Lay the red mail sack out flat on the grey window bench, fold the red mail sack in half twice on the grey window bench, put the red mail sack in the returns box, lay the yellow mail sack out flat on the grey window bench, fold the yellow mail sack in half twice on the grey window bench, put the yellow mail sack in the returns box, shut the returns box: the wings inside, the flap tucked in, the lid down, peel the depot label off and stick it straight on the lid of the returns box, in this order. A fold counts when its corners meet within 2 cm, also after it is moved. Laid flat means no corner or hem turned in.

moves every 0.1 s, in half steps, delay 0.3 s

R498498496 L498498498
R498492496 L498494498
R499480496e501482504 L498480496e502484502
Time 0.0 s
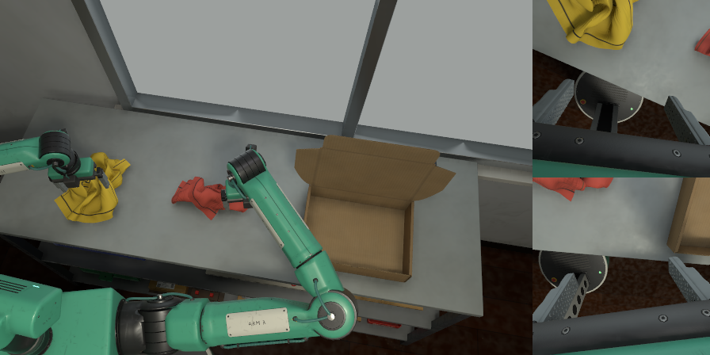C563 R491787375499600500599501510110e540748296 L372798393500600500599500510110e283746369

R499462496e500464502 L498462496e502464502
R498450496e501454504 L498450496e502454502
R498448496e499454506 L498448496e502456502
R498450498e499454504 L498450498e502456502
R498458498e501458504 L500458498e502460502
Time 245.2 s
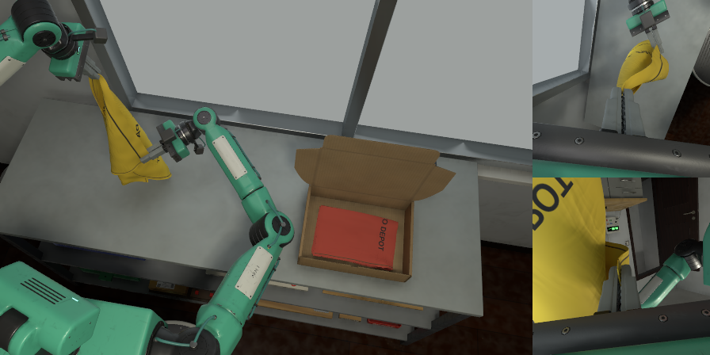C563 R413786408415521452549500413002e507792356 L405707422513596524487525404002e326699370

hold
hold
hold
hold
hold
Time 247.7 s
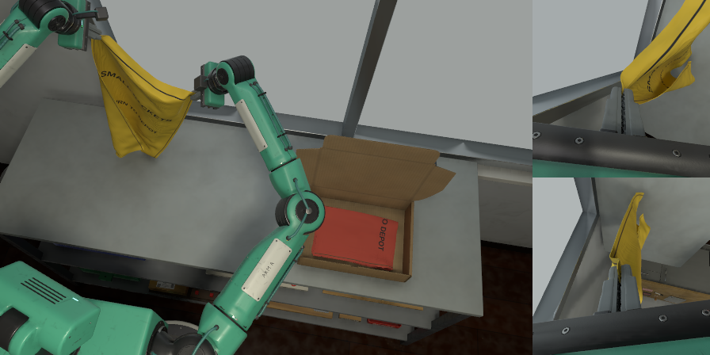C563 R455756448447579529500535406002e522746354 L397714463512584553489554417002e328707376

R543448569523524473500 L504518564514500500500
R537450564523524475500 L503518556514498500500
R534450558521524475500 L504518550514498500500
R531452552519522475500 L504516544512500500500
R526456547517520478500 L505516540510500501500
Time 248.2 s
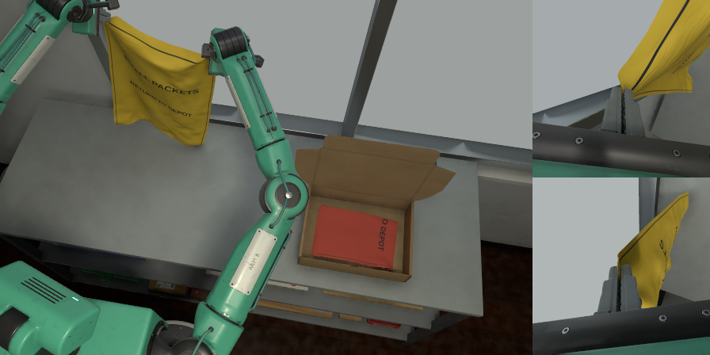C563 R468741469478580555491555417002e510732357 L398720483511577563489564424002e338712380

R521460540516516480500 L506514533510498499500
R518470530514514484500 L505514526508498499500
R513474523512512486500 L502510518508500501500
R510482515509508491500 L502504512
R503488510505504495500 L501502506504500499500
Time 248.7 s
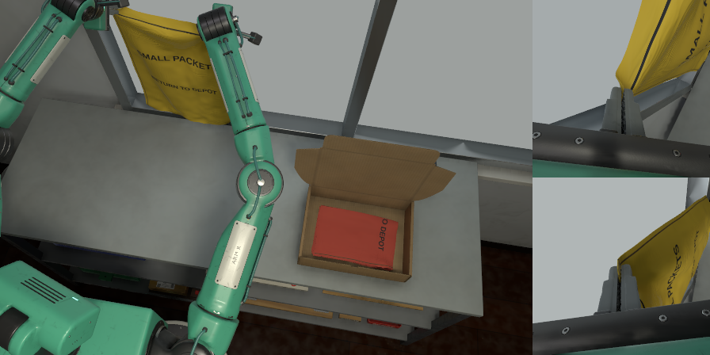C563 R475730482503573568489568428002e498724360 L400725494511571569490570429002e345717382

R502494502 L500500500
R499496496502502498500 L499500496
hold
R499498494500500500500
hold
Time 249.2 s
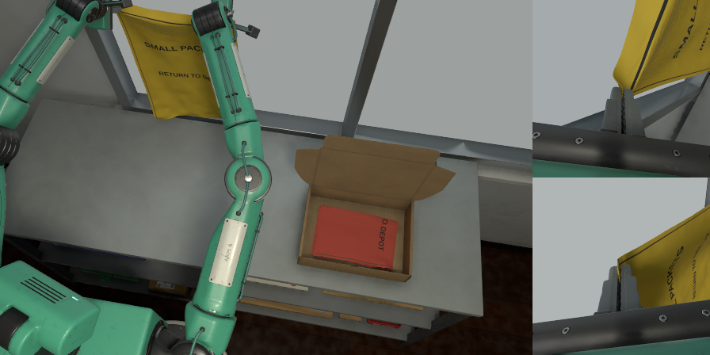C563 R477727485510570571490572431002e493723361 L400726497511569571490572432002e346719383

hold
R499500496
hold
hold
R499500494 L501498494
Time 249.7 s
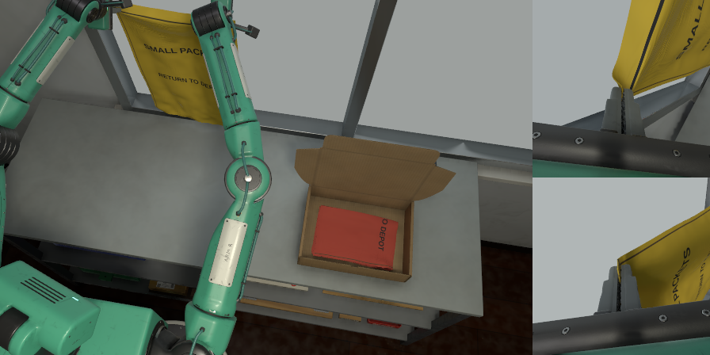C563 R477728485510570571490572431002e493723361 L400726497511569571490572432002e346719383

hold
hold
hold
hold
hold
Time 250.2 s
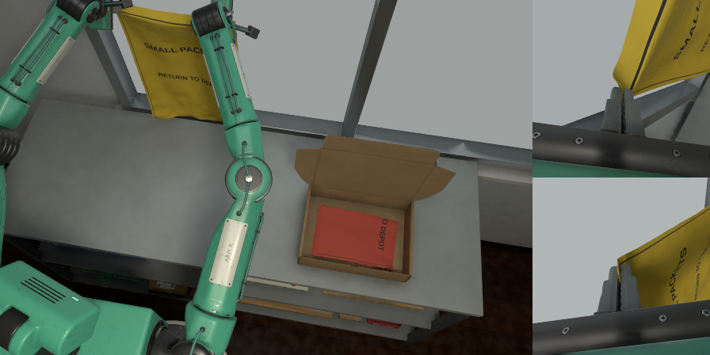C563 R477728485510570571490572431002e493723361 L401726496511569571490572432002e346719383

hold
hold
R498504486498500500500 L496504486496500501500
R496512472494500501500e514500496 L493512475492500501500
R496524456488500502500 L488524457488500502500e470500500
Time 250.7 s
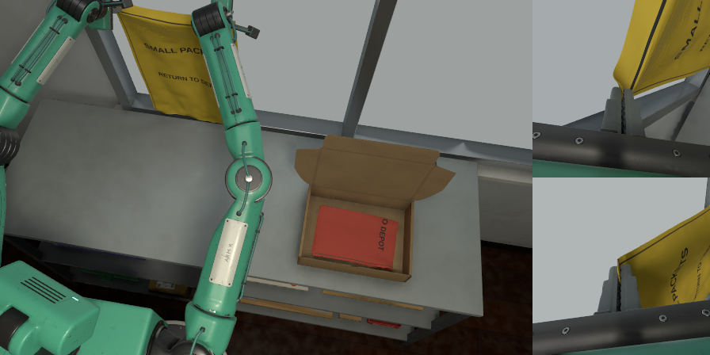C563 R477728485510570571490572431002e493723361 L401726496511569571490572432002e346719383

R494534440484500502500 L484536442484500504500e456500500
R489542431480500505500 L485542431480500505500e454508500
R488550425480500505500 L486548425480500503500e450510501
R490556423482500504500 L488556425482500502500e447512499
R490562423484500502500 L488560425484500502500e447516499
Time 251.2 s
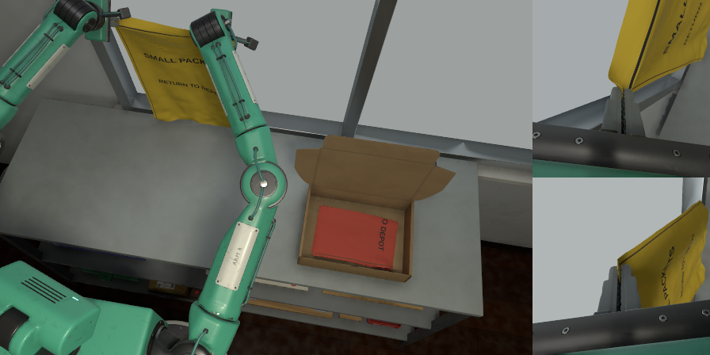C563 R476736473510578562488563423002e505724357 L398734485509578562488563423002e334718382

R488566425486498502500 L488566423486500502500e447520497
R488572425488498502500 L488570425488500502500e449524497
R488576427492498501500 L488574427492500501500e449528497
R489576431494496501500 L491576429494500501500e453528496
R489578431494494499500 L491578429e457528496
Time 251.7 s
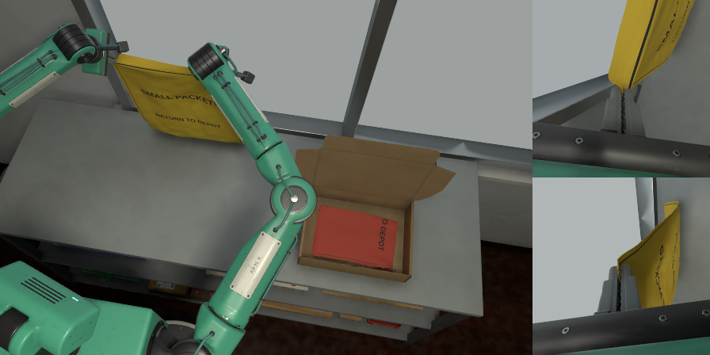C563 R473753453508585552488553416002e521730350 L394751465507585552487552416002e317722381

R489580431494494497500 L489578431496500501500e459530495
R489578431496494497500 L489580431e463530495
R487580433496492497500 L489578433496500499500e467532496
R489578433496492497500 L491576433e471528496
R489578433496492497500 L489578431496500501500
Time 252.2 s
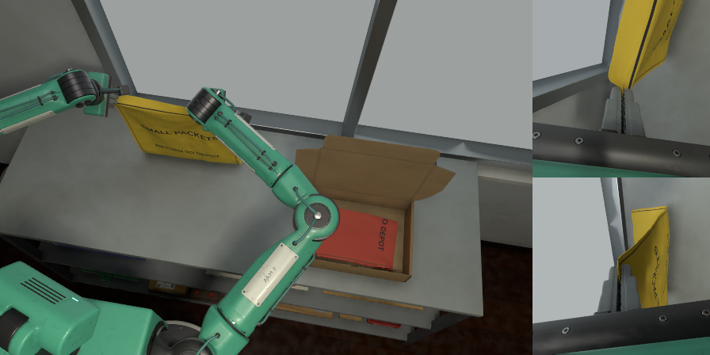C563 R470775434507587549493549413002e533739343 L392773446507587549487550414002e304729379

R489578431498492496500 L489578429
R489578431498494496500e520528483 L489578431
R489576429498494496500 L491576429
R489574429499496496500 L488574427
R491572429500496498500 L489572429e488528500
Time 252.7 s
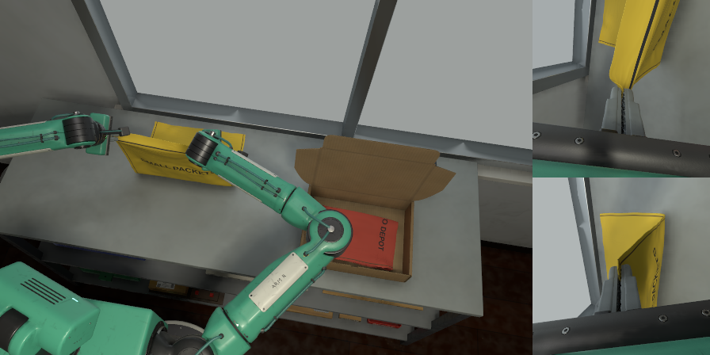C563 R467797416507588547501547412002e540747337 L389794428507588547487548413002e296737377

R491572429500496498500 L489574429500500500500
R489572429500496498500 L490572427
R488576427500496498500e507538491 L490574425e499524504
R489574429502496498500e507536491 L489574429502500500500e499542504
R489572429502494498500e505556489 L489572429e501556506
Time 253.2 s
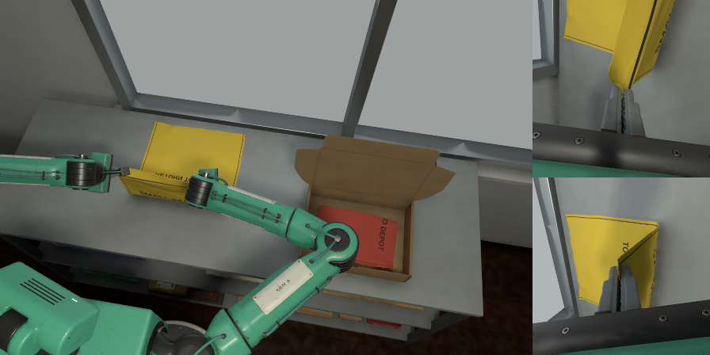C563 R464817397507587548506548412002e545757333 L386815408507588548487548413002e292746376

R489574429499494496500e506588481 L488574427e505556507
R491572431499496496500e504606471 L491570429
R492566437502496498500e501602464 L491568435502500502500
R493560442502496498500e499592460 L492562441
R493554448504498498500e497584458 L491556447502500500500
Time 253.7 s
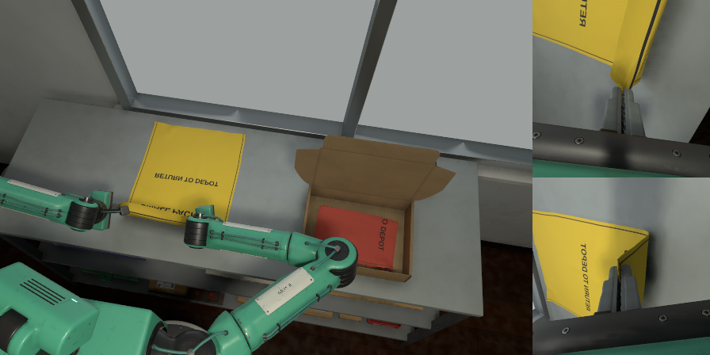C563 R461837378507587549510548413002e547776328 L383835389507587549488549414002e292758378

R492548455504498498500e495576458 L492550453504500499500
R493544461503496496500e495566460 L493546459
R493540465e495554462 L493540463502500500500
R496528472502498498500e496538470 L494530472
R498518482e499524480 L498518482502502500500
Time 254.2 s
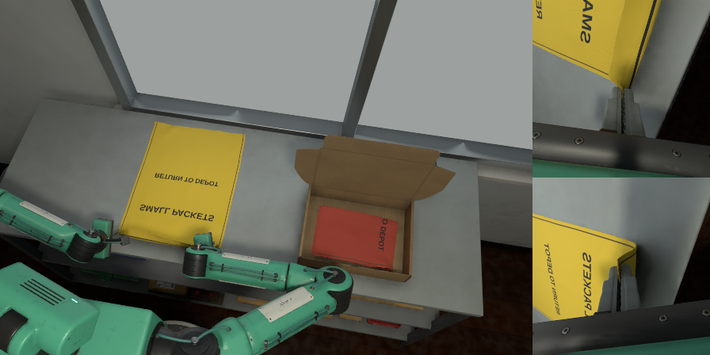C563 R460852365508585551514550415002e546798316 L381850375507586551487552415002e296772379

R499508490e498514488 L499508490
Re499504496 L499502496500500500500
hold
hold
hold
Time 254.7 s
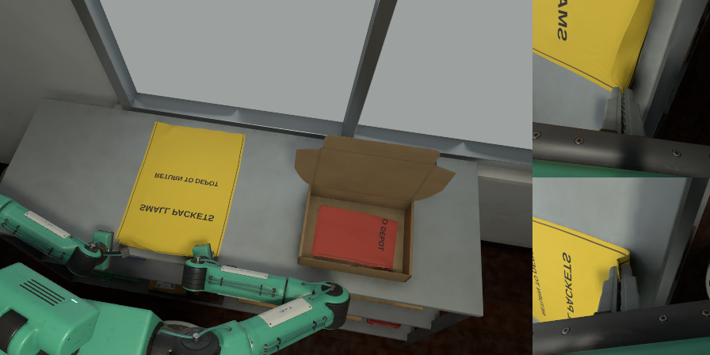C563 R459856361508585552515551415002e545805311 L381855371508585552487553416002e297777378

hold
L498498500
R498498500
L500498500
hold
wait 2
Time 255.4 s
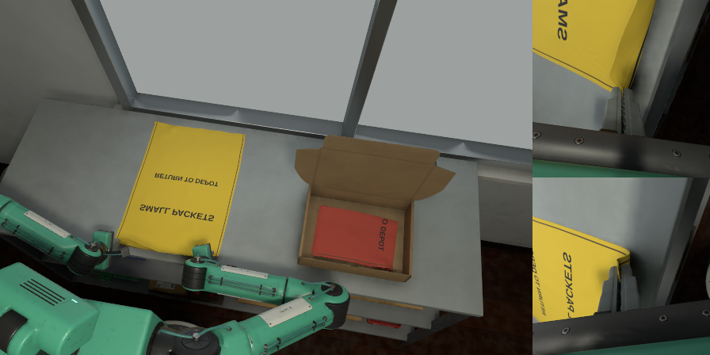C563 R459856361508585552515551415002e545805311 L381855372508585552487553416002e297776378

R500498498502500500524 L500500498500500500524
hold
hold
hold
R500498498 L498498498
R499490492498500500500 L497490492
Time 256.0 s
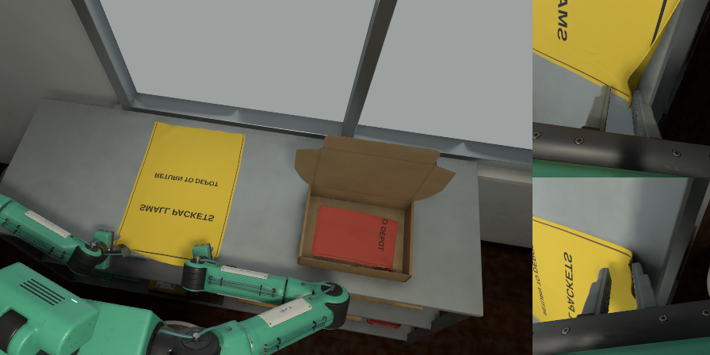C563 R459856361508585553515551415026e545805311 L381855372508585552487553416026e297777378

R498480484496500501500e501506494 L498480486498500500500
R497468476494500501500e501510490 L497468476494500501500
R496456470492500501500 L496456470490500501500
R497448476486500502500 L495448474484500502500
R498444486478502505505 L494446487478500503505
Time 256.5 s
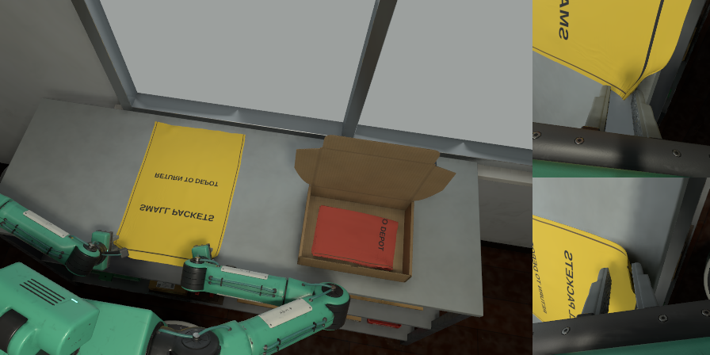C563 R459852358508586550515549414026e545806310 L380852369508586550487551415026e296775378

R502442500472502506500 L496444502472500504500
R506442513469504506507 L498442514468500504506
R509444525465506507500 L499444524466500504500
R508448533465508507504 L500448534467498506503
R510456545469512506500e491470539 L502456546468500504500
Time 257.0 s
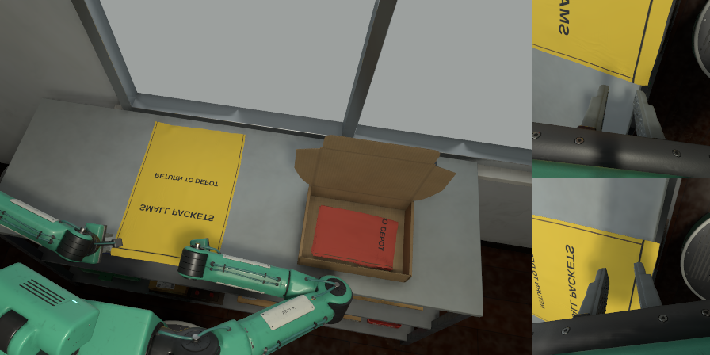C563 R459837357504595531512530405036e545799316 L379837367505595530486531406037e291761377

R511466551472514506500 L503466554470500504500
R510476543478512505500 L504476546478500503500
R508484527488508504500 L504484528488500502500
R504492512496502501500 L502490512494500501500
R500496502498500500500
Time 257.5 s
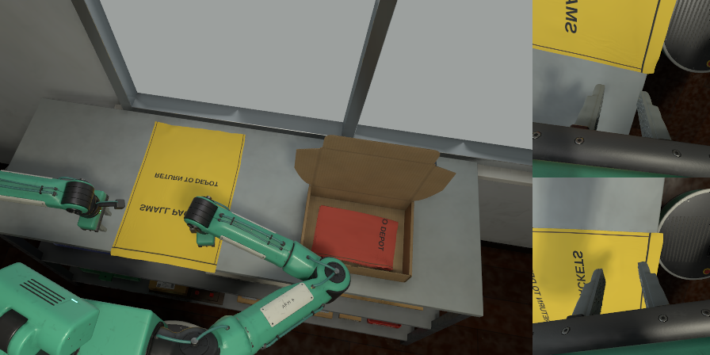C563 R462827369500600503501503400040e543793326 L380826380501600503485503401040e289752375

R500498498500500500500
hold
R500500498
hold
R501504504 L501504504e506496503
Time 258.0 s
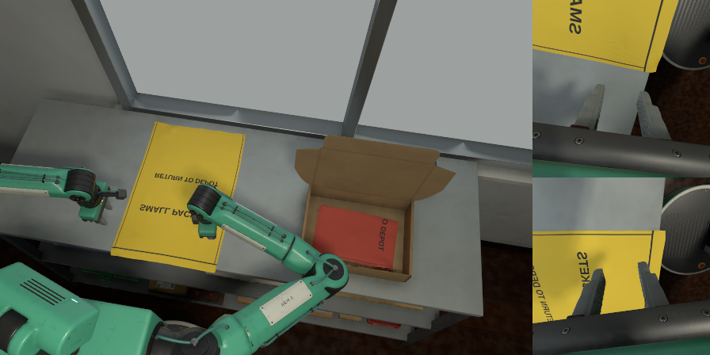C563 R463826370500600500499500400040e542792327 L380825382500600500485500401040e289752376

R502512516500502500500 L504512518
R503526538500506500500 L509526541
R504540562500510500500 L514542565
R506552580500510500500 L517552583500502500500
R507558588500512500500 L520556592e544528525
R507560588502512500500e480512519 L521558596502502500500e550530526
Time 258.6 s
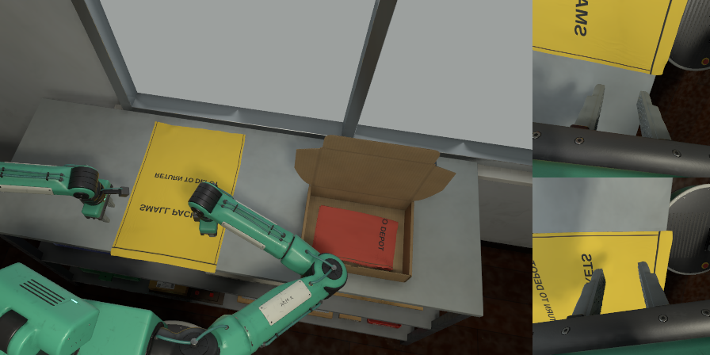C563 R463831377500600500496500400040e539795329 L382830388500600500485500401040e293754378

R509560588502512500500e462514533 L520560594e553534523
R509558584502510498500e458518534 L519560586
R505558572502508498500 L516558575
R505554554 L511554557502502500500
R505548538 L507546539
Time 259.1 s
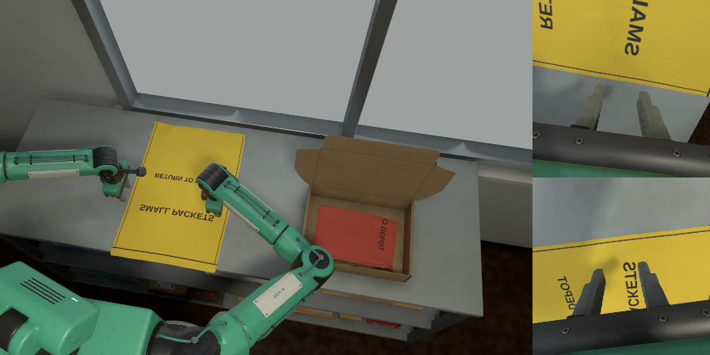C563 R465847401500600499485499401040e530799336 L387846414500600499483499401040e306763384

R505538526 L505536526
R502526516 L502526514
R499514508 L501514508
L500504502
R500498498
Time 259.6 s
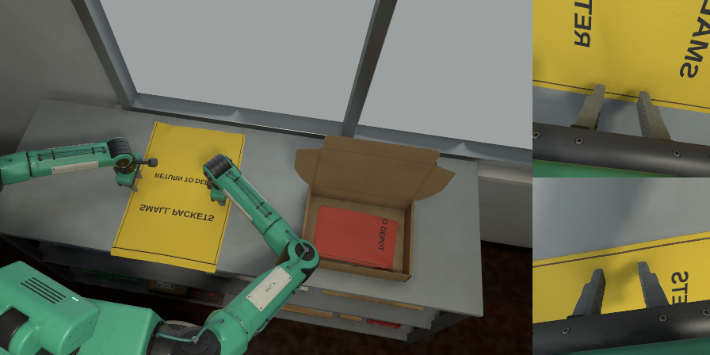C563 R467861413501600500483500401040e524803340 L390860426500600500483500402040e313771386

hold
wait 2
R500502498 L500502498
hold
R500502498 L500504498
R500502498
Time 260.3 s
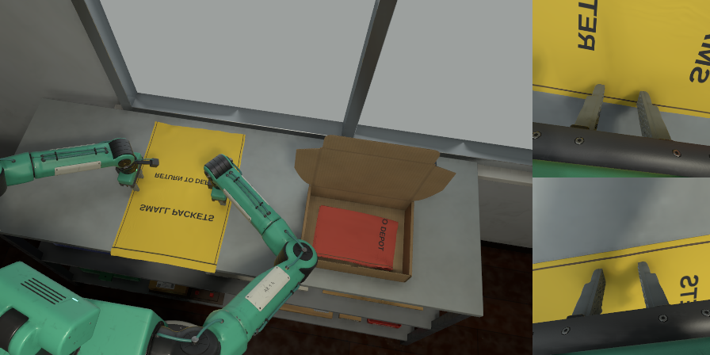C563 R467862414501600500483500401040e524803340 L390861427500600500483500402040e314771386

R500504498 L498502498
R500504502 L498502502
R501504508 L501504508
R502504514500502500500 L502504514
R502504516 L502506516
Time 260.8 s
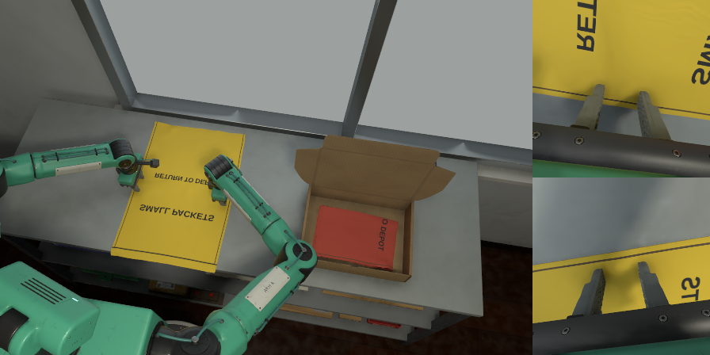C563 R467863414501600500483500401040e523804340 L390862427500600500483500402040e314772386

R502502516 L502504516
R504502518 L502504514
R504502514 L502504512
hold
R500502500
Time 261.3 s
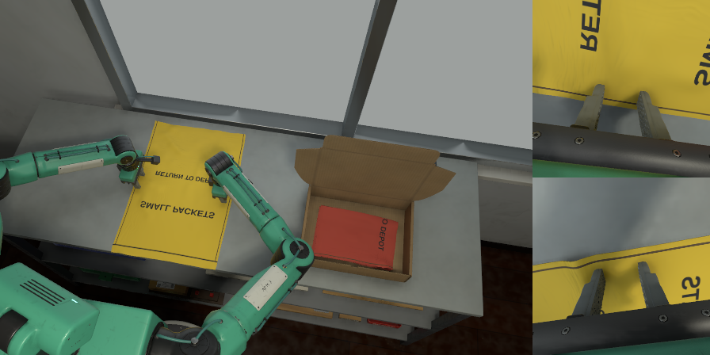C563 R467863417501600499482499402041e521803342 L390863431500600500483500402040e317773387

hold
hold
R500490500 L500490498
R500472500 L500474498
R500446498502500502500 L499446496
R499424496 L499422494e486460500
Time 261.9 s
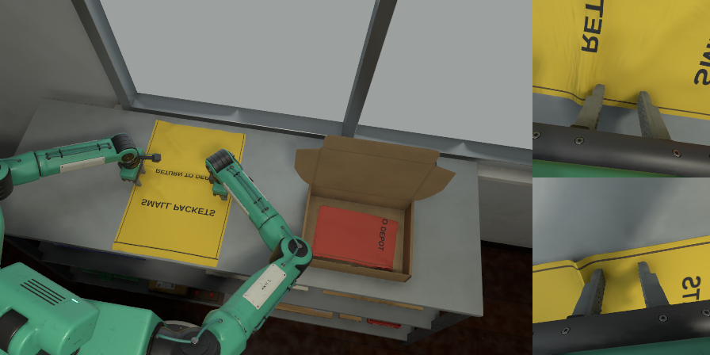C563 R467863418501600499482499402040e521803342 L391862432500600500483500402040e317773387

R499416496 L501414494e488456500
R500418498 L499418496e494458501
R500438498 L500438498
R500460498 L500460500
R500480498 L500482498
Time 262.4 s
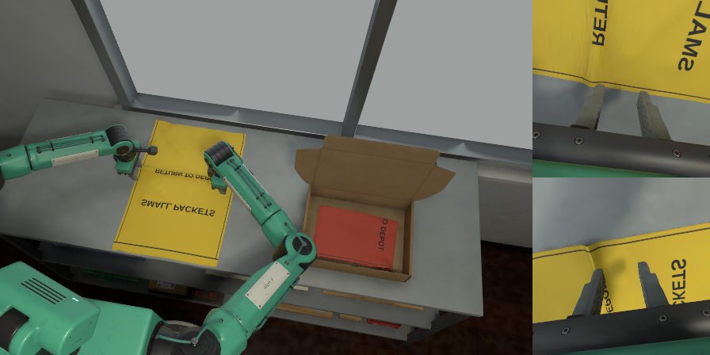C563 R468846419500600501482501402040e523796344 L391845432500600500483500402040e313762387

hold
hold
R502508512 L504506512
R504520532500498500500 L508518529
R507536558 L513536555500498498500
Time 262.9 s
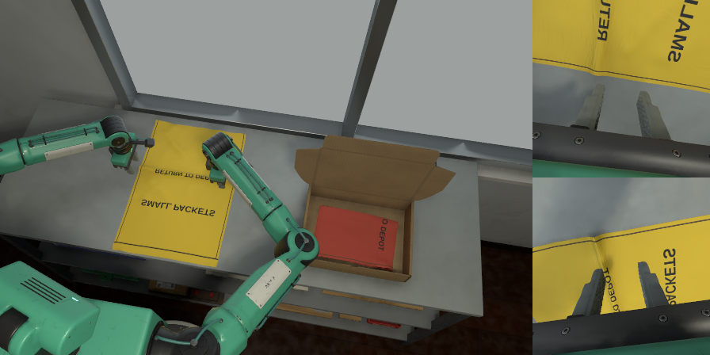C563 R468839419500600500482500402040e524794345 L391838432500600500483500402040e313760386

R512548577e448496537 L517548572
R512556579502498500500 L518556574502498500500
R513558571502498500500 L514558565
R508554547 L508556545
R504548530 L506550528e555534501
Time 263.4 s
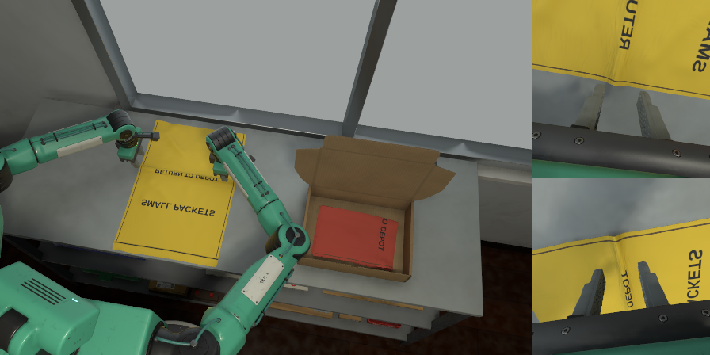C563 R470848433500600500483500401040e513794352 L394847446501600499484500401040e326768389

R502538516 L502538516
R501524508 L501522508
L500510502
R500500498
hold
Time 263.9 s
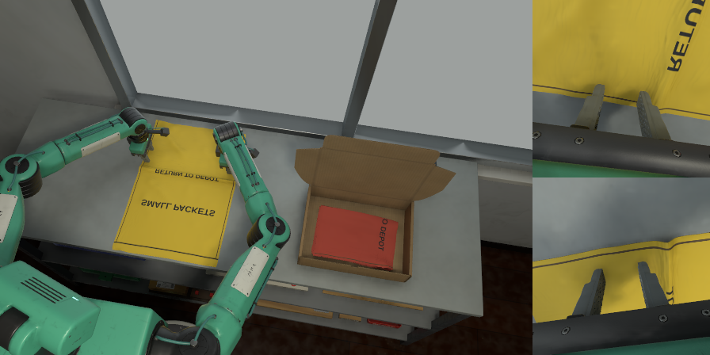C563 R471861443499600500484500401040e504796356 L396861456501600500484500401040e336776389

hold
hold
R500500498 L498500496
R500502498 L498502496
R500502498 L500502498
R500502498 L500502498
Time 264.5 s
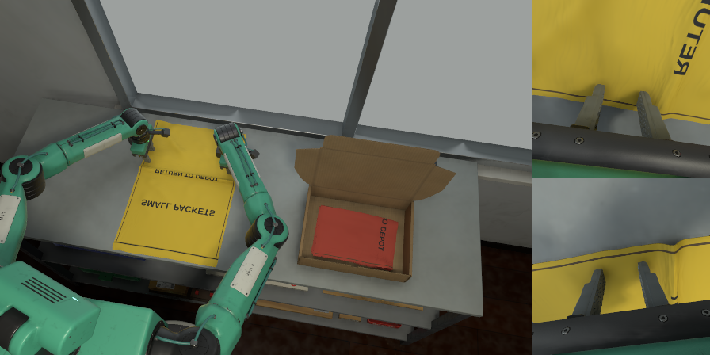C563 R471863444500600500484500401040e504797356 L396862456501600500484501401040e337776389

R501504504 L500504502
R502504512 L501504508
R502504516 L502504512
R502504516 L502504512
R501502510 L501504508
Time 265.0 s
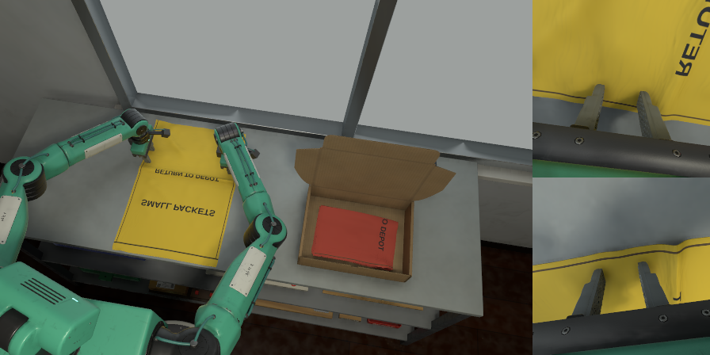C563 R472863445499600500484500401041e501796357 L396862457501600500484501401040e339778389

L500504502
hold
hold
R499490494 L498490496
R500474488 L497474492
R498454472 L495452476
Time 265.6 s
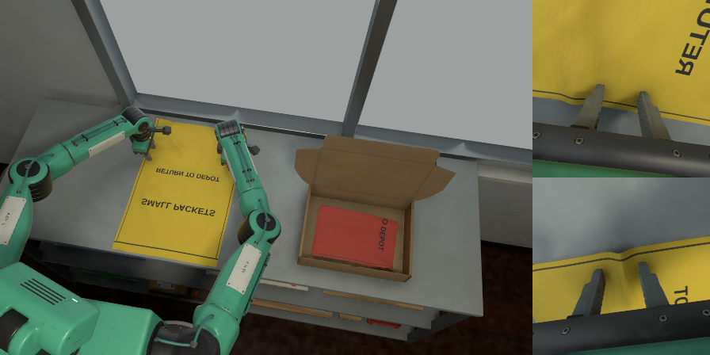C563 R472863447500600500484500401040e498795359 L397863459500600500484500401040e341778389

R496442452 L490438457
R493446428 L486442435e437458500
R491456414500500500503 L483454417500500502503
R492466410e559508460 L480464412
R493472414e552504465 L483472415498500500500
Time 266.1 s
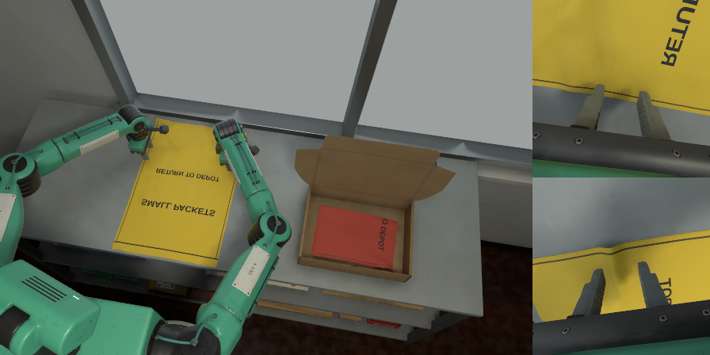C563 R471854440500600501484501401040e511795353 L395853453501600501484501401040e328770389

R493478434 L488480437
R494486456 L491486459
R495496478 L495494478
hold
R500498498
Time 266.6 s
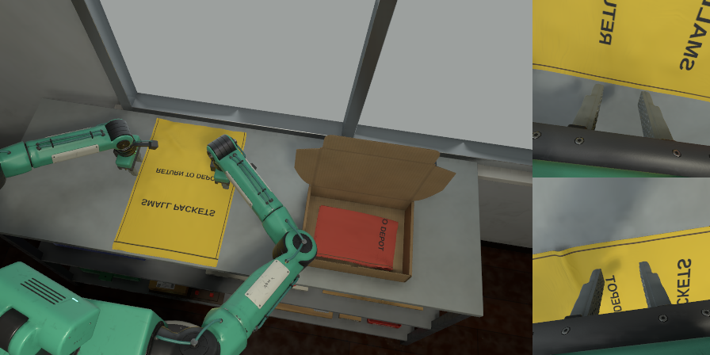C563 R470846420500600501484501401043e524797343 L391845433500600501484501401043e313764387

hold
hold
hold
hold
L499498496
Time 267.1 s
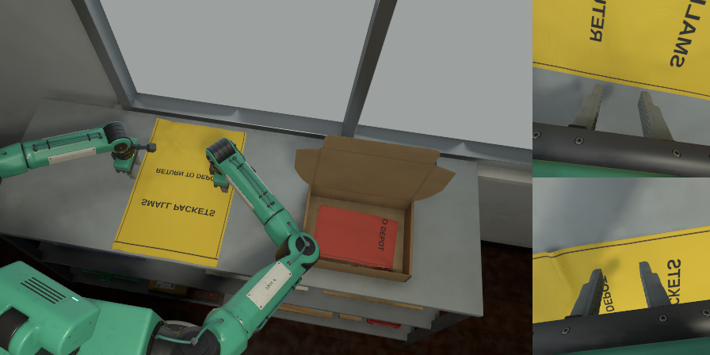C563 R469845418500600501484501401043e525797343 L391844431500600500484500401043e313764386

hold
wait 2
R500510498 L500510500
R500522498 L500522500
R500538498 L500538500
R500546500 L498548500e514524502
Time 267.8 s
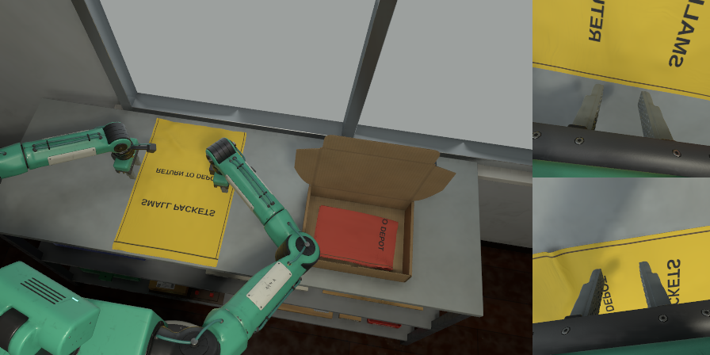C563 R469846418500600501484501401043e524797343 L391845431500600500484500401043e313764386

R502548498 L498550500e516524502
R502544498500502498500 L498544498e512524500
R502530498 L498530498
R500518498500500500500 L500518498
hold
